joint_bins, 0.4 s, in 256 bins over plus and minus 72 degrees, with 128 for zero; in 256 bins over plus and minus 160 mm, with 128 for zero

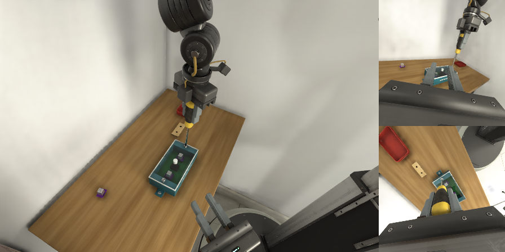R joints 68 49 -110 118 -62 -30 120, 347 -314 932, 0 0 -100, -57 82 0, 29. L joints 5 14 -55 73 -16 28 5, 354 -74 894, 35 -94 0, -94 -35 0, 28. Torso joints 944. Camera 450 83 1326, -17 -66 -73, -98 15 10

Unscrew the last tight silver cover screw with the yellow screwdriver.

132 127 121 127 133 129 47 0 128 128 128 127 128 128 128 64 129
